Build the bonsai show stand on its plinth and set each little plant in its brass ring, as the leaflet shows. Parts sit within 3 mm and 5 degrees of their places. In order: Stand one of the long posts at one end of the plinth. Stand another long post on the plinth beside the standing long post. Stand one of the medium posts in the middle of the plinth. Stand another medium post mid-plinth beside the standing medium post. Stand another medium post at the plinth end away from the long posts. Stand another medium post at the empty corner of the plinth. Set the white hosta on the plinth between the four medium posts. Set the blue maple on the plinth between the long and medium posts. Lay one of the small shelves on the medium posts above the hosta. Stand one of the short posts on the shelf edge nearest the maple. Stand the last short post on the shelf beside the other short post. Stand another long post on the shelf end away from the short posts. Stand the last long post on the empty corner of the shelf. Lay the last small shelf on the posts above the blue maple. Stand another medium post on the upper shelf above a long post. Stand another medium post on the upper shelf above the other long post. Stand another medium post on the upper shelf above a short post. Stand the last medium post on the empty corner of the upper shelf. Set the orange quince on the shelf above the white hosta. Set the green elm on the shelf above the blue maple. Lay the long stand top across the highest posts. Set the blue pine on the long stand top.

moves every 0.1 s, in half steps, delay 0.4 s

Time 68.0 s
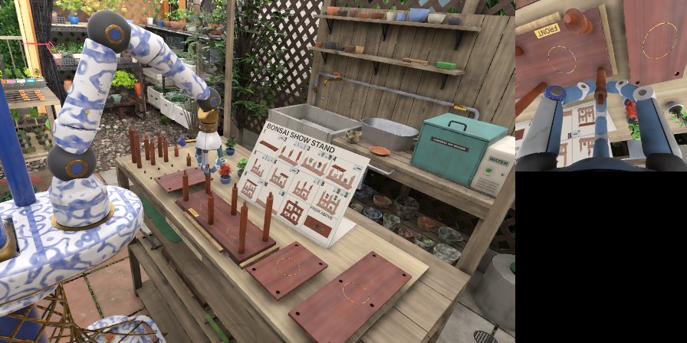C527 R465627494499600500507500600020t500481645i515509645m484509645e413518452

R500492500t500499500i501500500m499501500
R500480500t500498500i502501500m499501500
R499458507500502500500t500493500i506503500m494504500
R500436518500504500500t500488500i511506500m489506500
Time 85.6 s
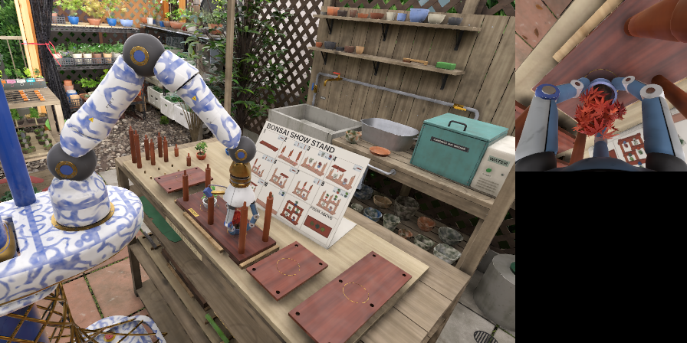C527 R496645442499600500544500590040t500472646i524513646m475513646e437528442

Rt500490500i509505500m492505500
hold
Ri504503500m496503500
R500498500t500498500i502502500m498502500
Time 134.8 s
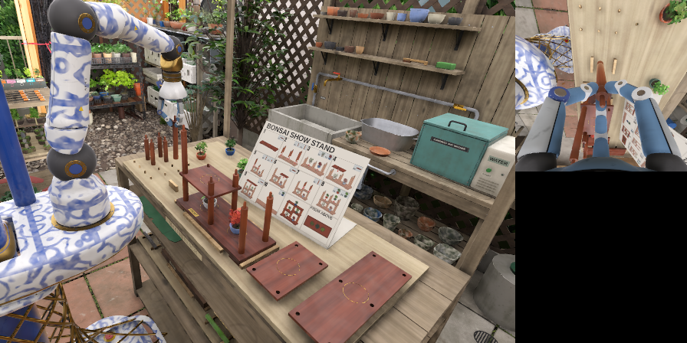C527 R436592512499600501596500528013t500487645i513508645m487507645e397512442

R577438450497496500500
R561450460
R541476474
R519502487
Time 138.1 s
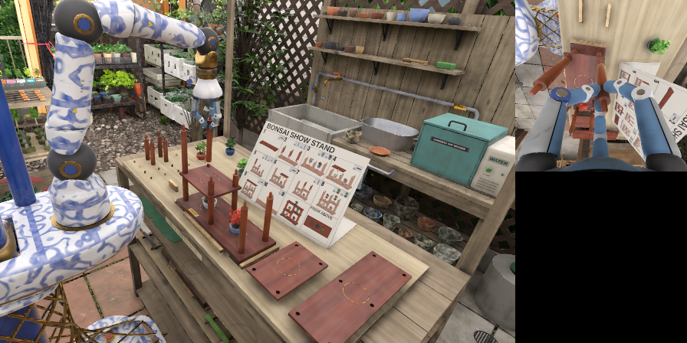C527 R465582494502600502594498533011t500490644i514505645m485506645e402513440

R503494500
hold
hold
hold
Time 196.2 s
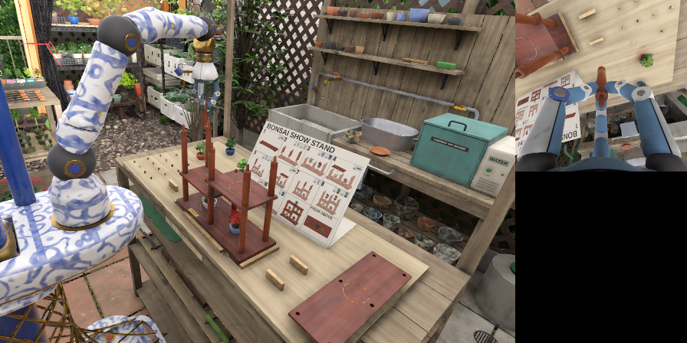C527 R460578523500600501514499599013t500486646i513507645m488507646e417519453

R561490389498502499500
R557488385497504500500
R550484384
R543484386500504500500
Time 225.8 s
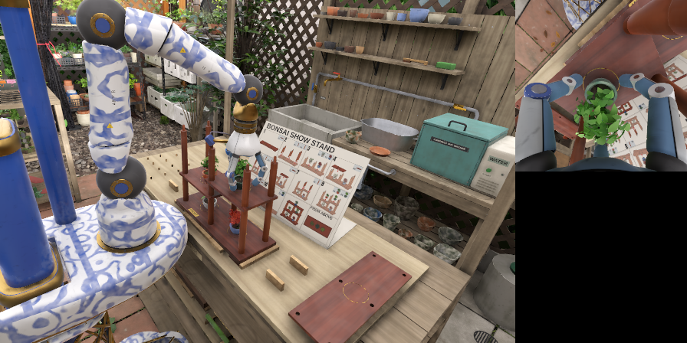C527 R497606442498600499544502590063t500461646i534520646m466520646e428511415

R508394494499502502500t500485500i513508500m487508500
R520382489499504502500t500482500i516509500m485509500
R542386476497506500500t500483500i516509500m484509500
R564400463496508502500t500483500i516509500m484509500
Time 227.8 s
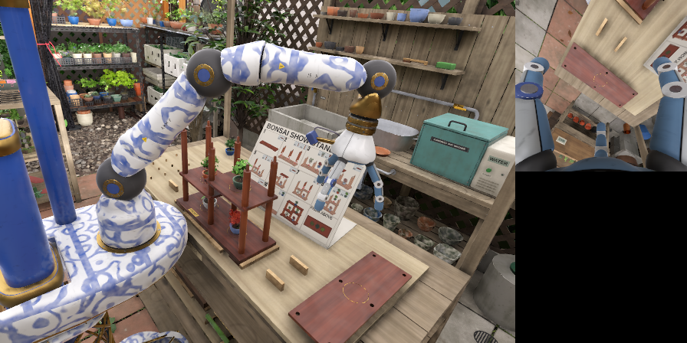C527 R556593397490599491566514574142t500414645i574543644m426543644e482532413

R516608451497508500500
R515594458497508500500
R511568472
R505544485
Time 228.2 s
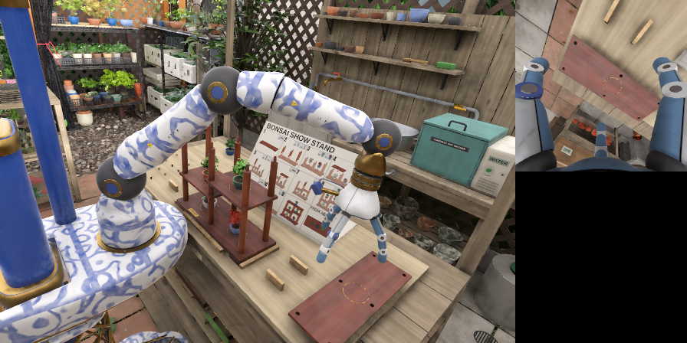C527 R560618386488599489571516569142t500414645i574543644m426543644e491541409

R500524494
R500514500
R499506502
R499502502
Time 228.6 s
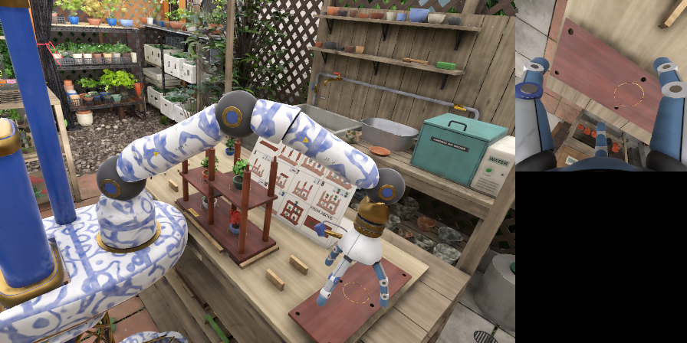C527 R563635378487598489574518565142t500414645i574543644m426543644e496549406

hold
hold
R500506500
R500514500
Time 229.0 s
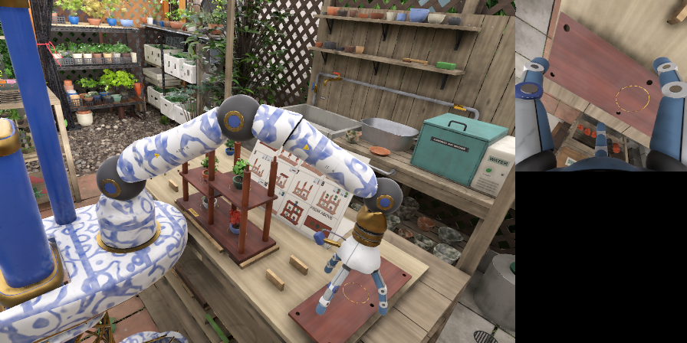C527 R562638378487598489574517565142t500414645i574543644m426543644e497549406

R500524500
R500528500t500504502i498499501m502499501
R499528502t500510502i493497502m506496502
R500524500t500513501i490495502m510494502
R500516500t500510501
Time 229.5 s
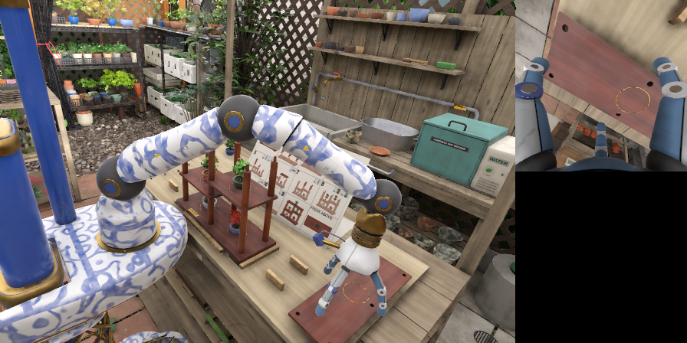C527 R562640378487598489574517565142t500414645i574543644m426543644e497550406

R500508500t500505500i490494501m509495501
R500504500t500507500i500500501m501500500
R500504500m500501501
Rt500506500i500501501
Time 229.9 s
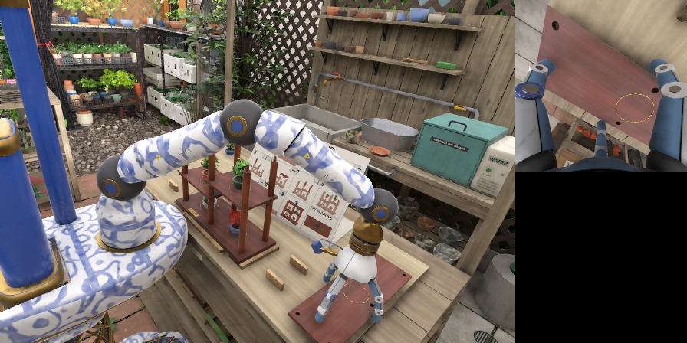C527 R562646378487598489574517565137t500425646i567539646m433539646e499552406

Rt500500501i496498501m506498502
Rt500499502i487493503m514492503
Rt500507502i478488503m523487503
Rt500514502i471485504m530484503
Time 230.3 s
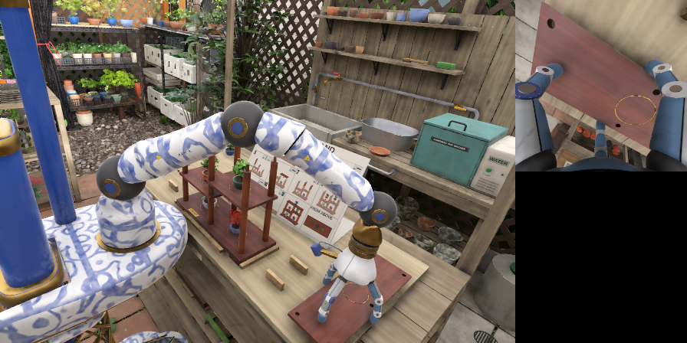C527 R562646378487599489574517565132t500433647i568538646m432538646e499552406

Rt500513501i472487503
R498498499
R498490499500500500500i472491503
R499476502
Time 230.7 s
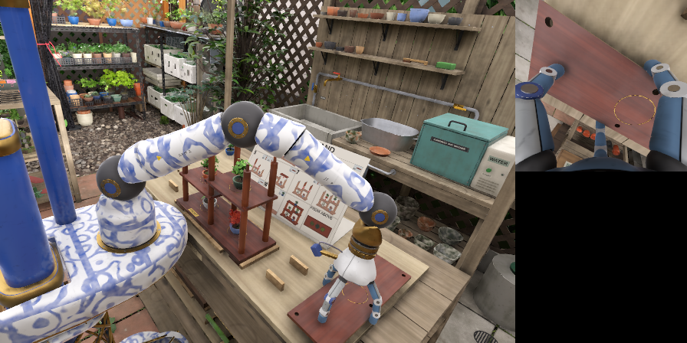C527 R562647378487598489574517565124t500437649i566533647m435533647e499553406

R493456508500494500500
R488438514500488500500
R482414521501480498500
R476396527501474498500
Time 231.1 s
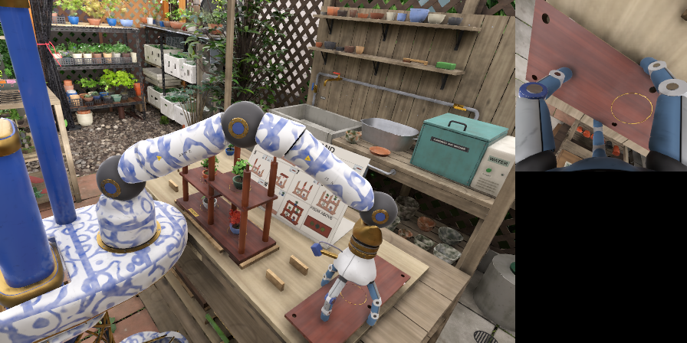C527 R562645378486598488574518565115t500445649i566529647m436528647e498552406

R473388532500470500500
R471386533502470501500
R473386532502470501500
R471384530502470501500
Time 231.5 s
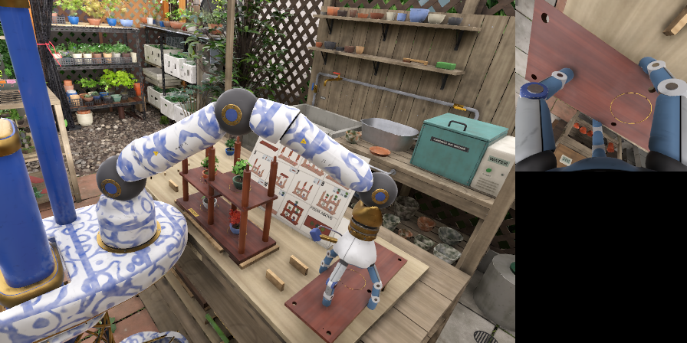C527 R560631381488598487566518573114t500446649i566528648m436528647e491541409

R471386533502470501500
R471386533502470501500
R468388533500468500500
R464390538500466500500
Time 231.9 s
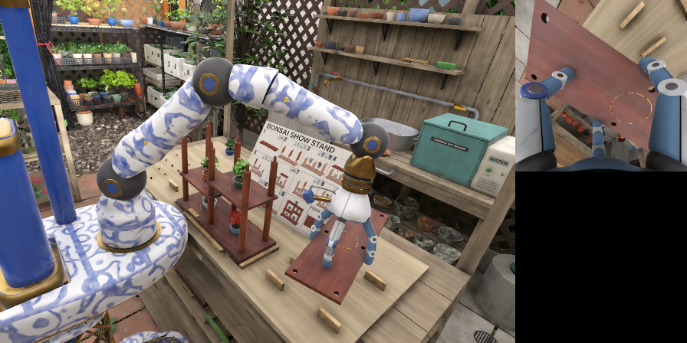C527 R554608388492598484549518585114t500446649i566528648m436528647e479529412

R458398548502464501500
R452408556502464501500
R441422565502462501500
R432438576502460501500
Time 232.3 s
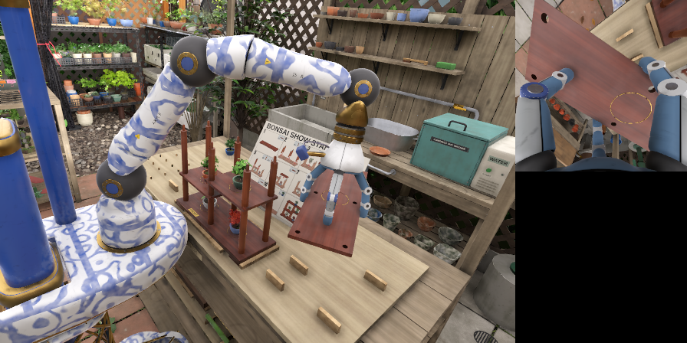C527 R547585395496598482528518594114t500446649i566528648m436528647e468522414

R425460583502458501500
R423480586502460501500
R420494589502462501500
R422504591502464501500
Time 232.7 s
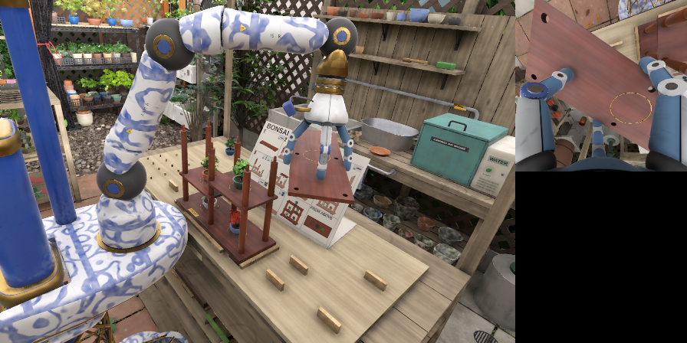C527 R536567407500598482501518598114t500446649i565528648m436528647e453515416

R422512591502464501500
R421516588503464503500
R421522588503466503500
R423526586503468503500
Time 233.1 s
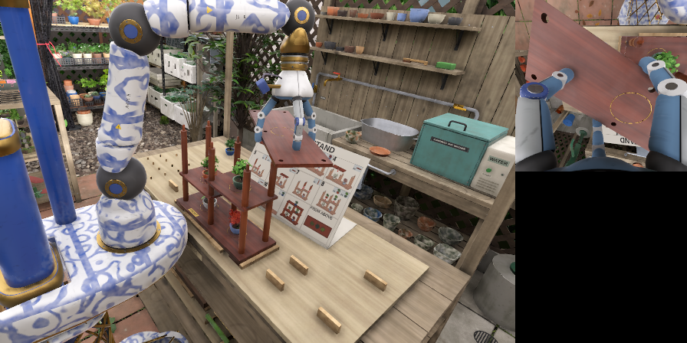C527 R520563425506598482473519594114t500446649i565528648m436528647e436512417

R431526580502470501500
R438524568502474501500
R454520553503482503500
R469514536503488503500
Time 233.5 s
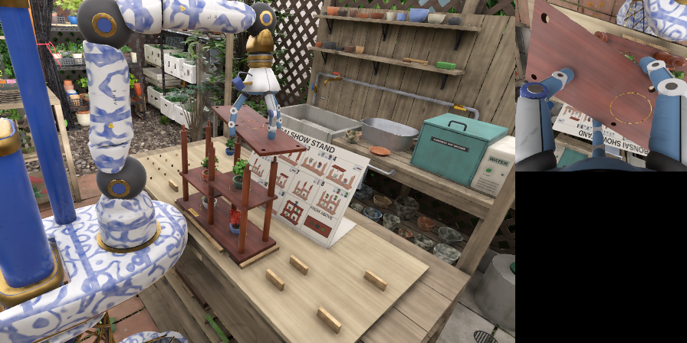C527 R503567444510598484450519585114t500446649i565528648m436528647e424511416

R484510518
R495506506502496501500
R500504500
hold
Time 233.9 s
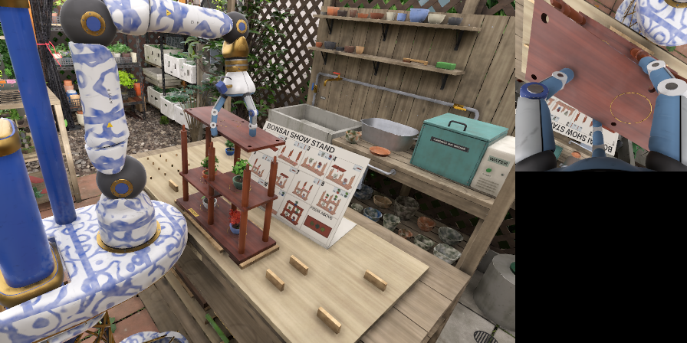C527 R492573456512598486437519575114t500446649i565528648m436528647e421511415

hold
hold
R501498490
R503500479
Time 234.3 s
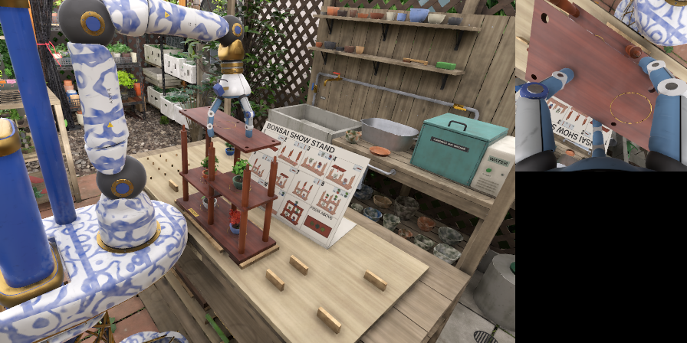C527 R490574458512598487435518574114t500446649i565528648m436528647e420511415

R506500460500500500500
R508500448498498499500
R505506454
R502512470498500499500
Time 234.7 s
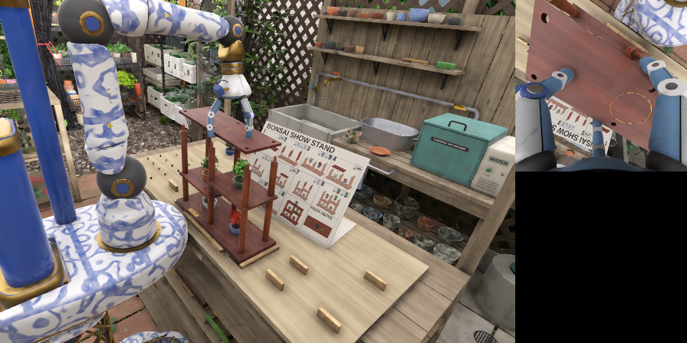C527 R491574456512598487435518574114t500446649i565528648m436528647e419511414

R502514486
R501510496
hold
hold
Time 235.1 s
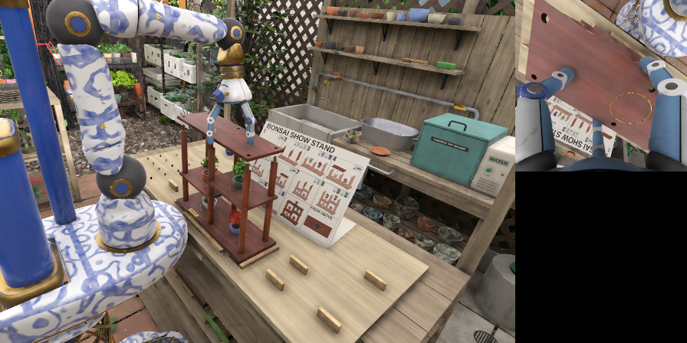C527 R492576447513598486434519573114t500446649i565528648m436528647e416512412

hold
R499500502
R499506502
R499508502
R500510500
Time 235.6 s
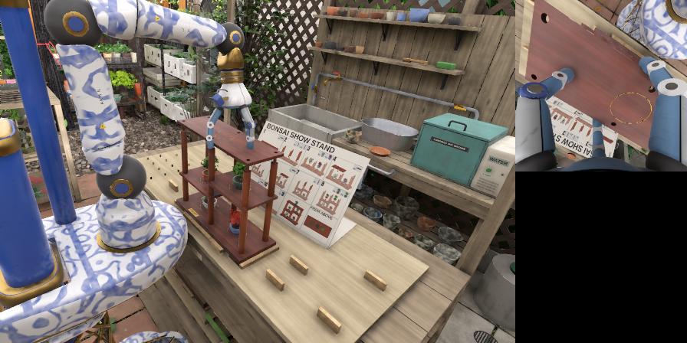C527 R492578447513598485435520573114t500446649i565528648m436528647e415512412

R500510500
R500510500
R500510500
R500510500
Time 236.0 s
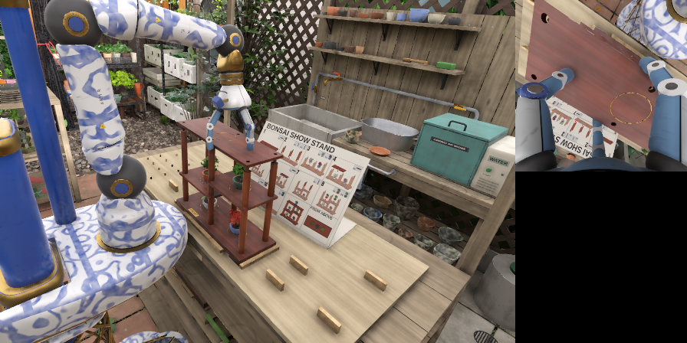C527 R492579447514598485435520573114t500446649i565528648m436528647e415512412

R500510500
R500510500
R500506500
R500502500
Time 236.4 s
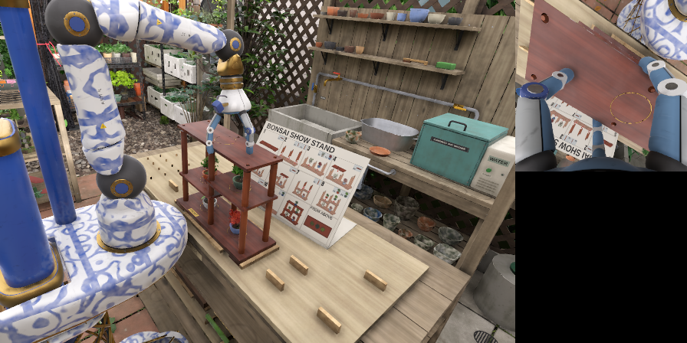C527 R492582447513598485435520573114t500446649i565528648m436528647e416512412

R500498500
hold
hold
hold
hold
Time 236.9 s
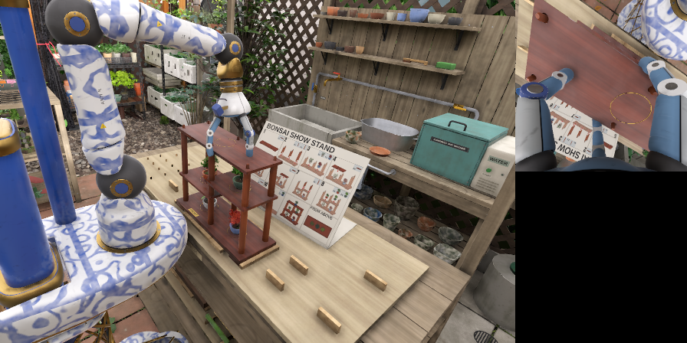C527 R492583447514598485435520573114t500446649i565528648m436527647e416512412

hold
R500498500t500498500i478491502m523491502
R500494500t500487500i492499502m508499502
Rt500475498i506508499m493508499
Rt500474496i511512497m488513497
Rt500482496i512512496m487513496
Rt500489496i505511497m494511497
Rt500494498i500506499m500506499
hold
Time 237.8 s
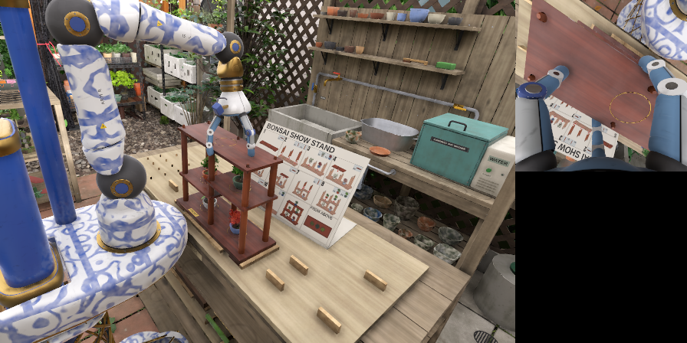C527 R492583447513598486435520573131t500428649i568531648m432531648e416512412

Rt500501500i499500500
Rt500501500i499500500
R500498500
R500488500
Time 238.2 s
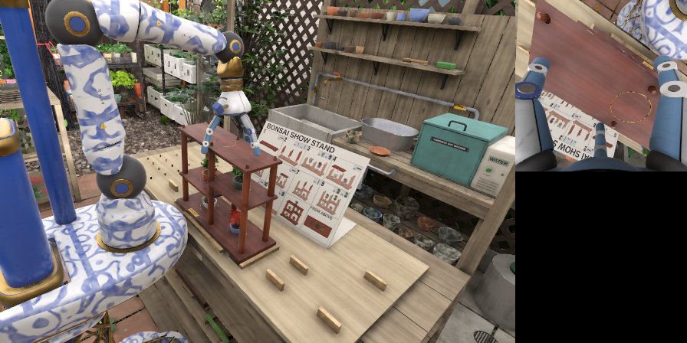C527 R492582447513598486435520573142t500413644i575543644m425543644e416512412

R500478500t500504502i497499502m504498502
R499466502t500510502i493496502m509495502
R501458508t500512502i489494502m512493502
R498464530t500509501i491494501m510494501
R495474551t500505500i490494500m510494500
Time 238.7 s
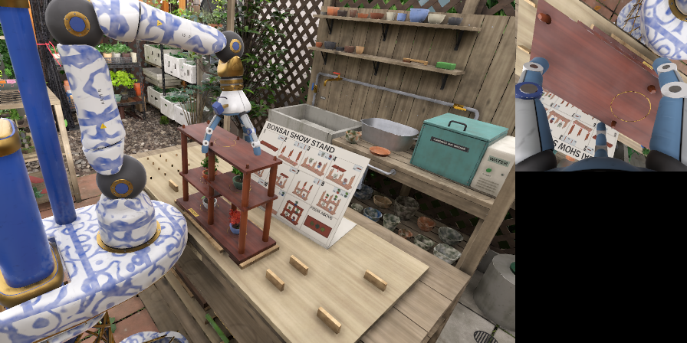C527 R492581447513598486435519573142t500414644i574543645m425543645e416512412

R494482553t500507500i491494500m509494500
R495486543502500501500t500507500i491495500m509494500
R496490526t500507500i490495500m510494500
R498494514t500507500i490495500m510495500
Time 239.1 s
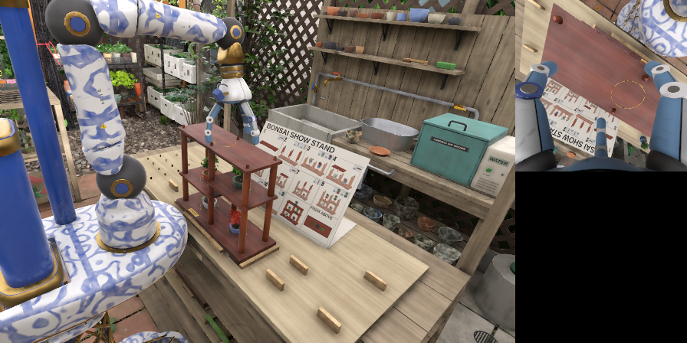C527 R491574451513598486435520573130t500426647i563536647m438536647e418511413

Rt500508500i490494500m509495500
Rt500508500i496498500m504498500
R500500500t500508500i496498500m503498500
Rt500509500
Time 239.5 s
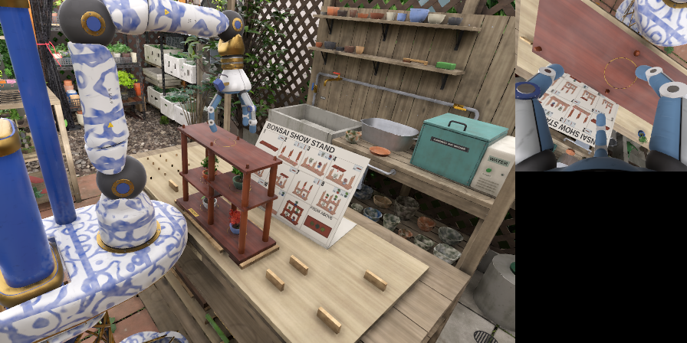C527 R491571459513598486435519573106t500435647i552530647m449529647e421511415

Rt500499500i495497500m505497500
Rt500498500i499499500m501500500
Rt500502500 B500503500
Rt500506499i494496499m506497499 B500510500
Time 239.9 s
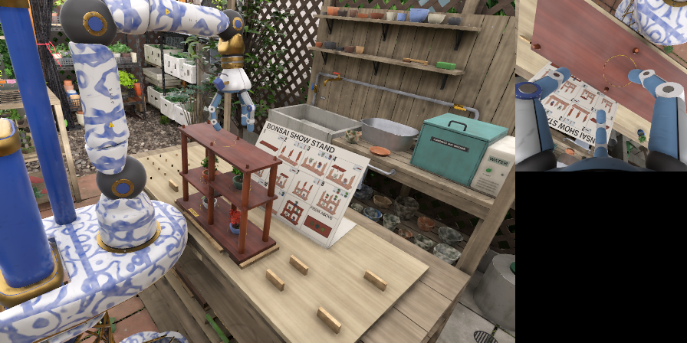C527 R490571459513598486435519573090t500445647i545526647m455526647e421511415

Rt500501500i501500500m499500500 B500519500
Rt500501500i500499500m500499500 B500527500
Rt500501500i503502500m496502500 B500533501
B500539501
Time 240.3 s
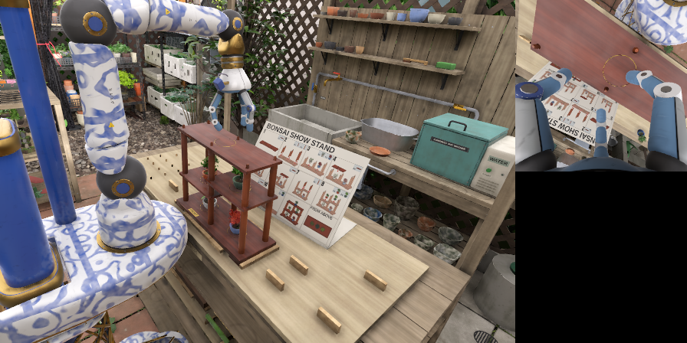C527 R490571459513598486434519573085t500446647i543525647m458525647e420511416

B500544500
B500547500
B500549501
B500550501
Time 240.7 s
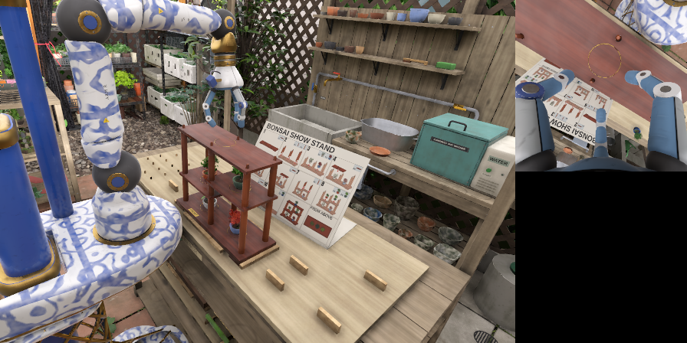C527 R482571469513598486434519573083t500449647i542524647m458524647e411511426

B500550500
B500548500
B500545501
B500540501
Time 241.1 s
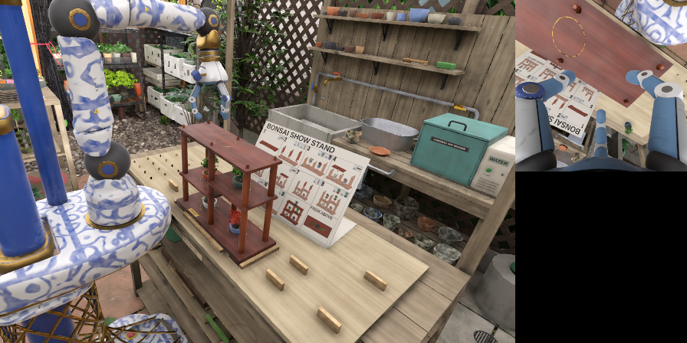C527 R469571484513598486434519573084t500450646i543525647m457525646e398511441

B500534500
B500528500
B500520500
B500512500
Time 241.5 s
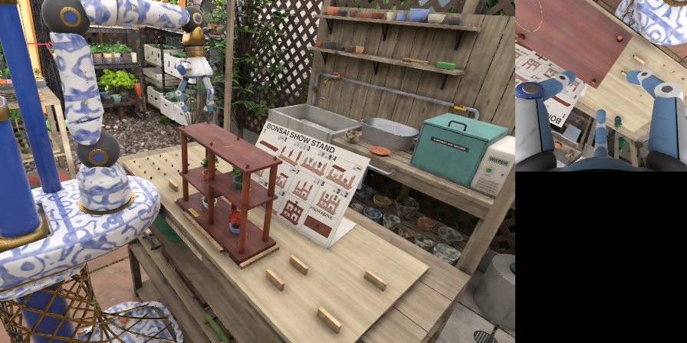C527 R457571497513598486434519573084t500450646i543525647m457525646e388511452

hold
hold
hold
hold
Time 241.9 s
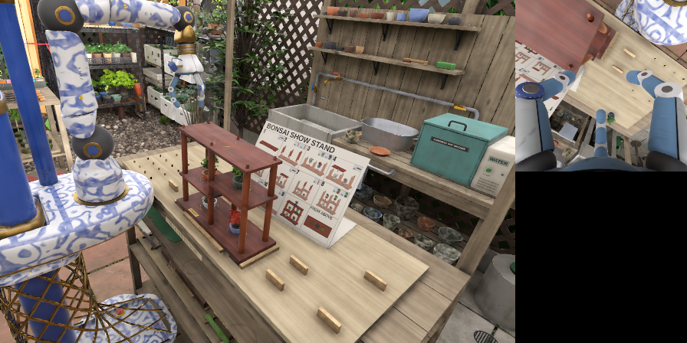C527 R449571507513598486434519573084t500450646i543525647m457525646e379511462

hold
hold
R505500510
R512500523
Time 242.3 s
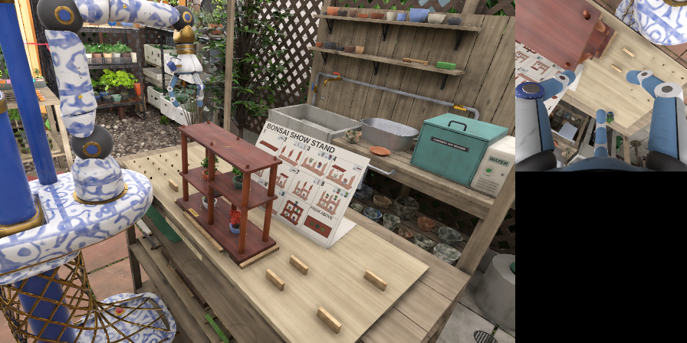C527 R449571507513598486434519573084t500450646i543525647m457525646e379511462

R525500548503500500500
R536500571504500501500
R548500594504500501500
R556502609506500500500
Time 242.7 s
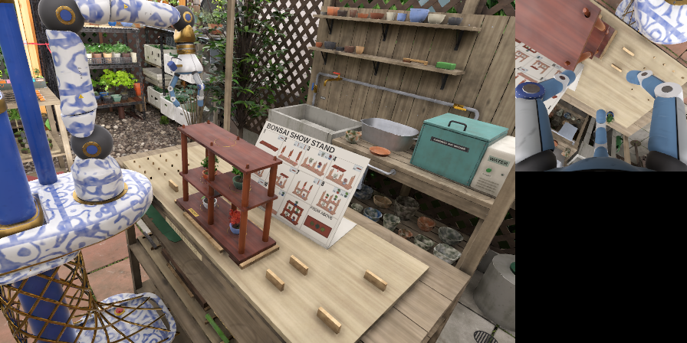C527 R449571508513598486434519573084t500450646i543525647m457525646e380511463

R560504618506500500500
R560506618506500500500
R555514619507500501500
R550526617508500499500
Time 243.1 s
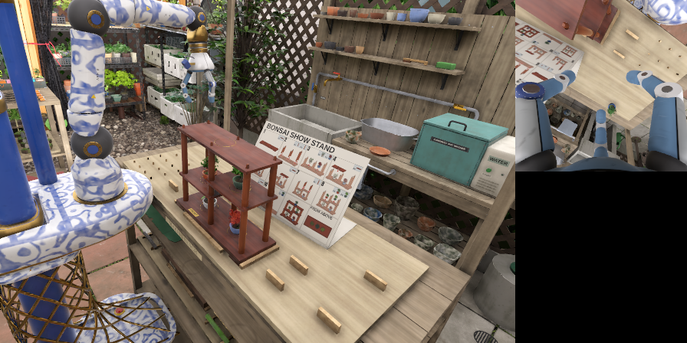C527 R459570527512599489434516574084t500450646i543525647m456525646e398513473

R542544613508500499500
R533562608507500498500
R524580600507498498500
R514594591507498498500
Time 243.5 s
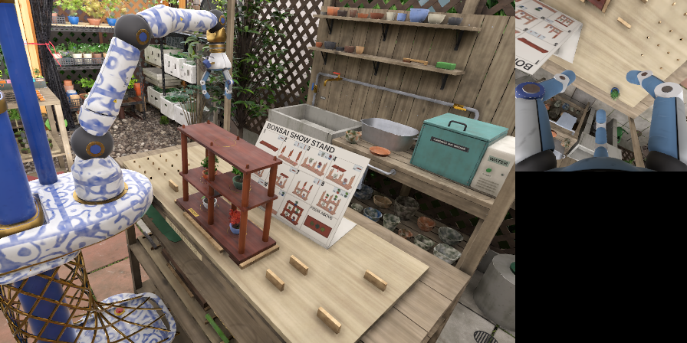C527 R470573552511599492434513574084t500450646i543525647m456525646e418523491

R504604578507500498500
R498610570506500500500
R495614564506500500500
R495612561506500500500
